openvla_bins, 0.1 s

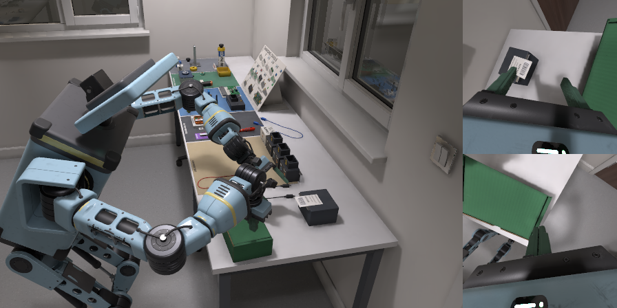R 70 229 1243, 8 77 63, 80 33 -51, 0. L 159 130 1426, 68 73 8, -73 69 0, 90. Base. Camera 1746, 1 -85 -53

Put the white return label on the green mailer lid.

134 130 125 127 125 127 12 137 126 134 142 137 123 195 128 128 128
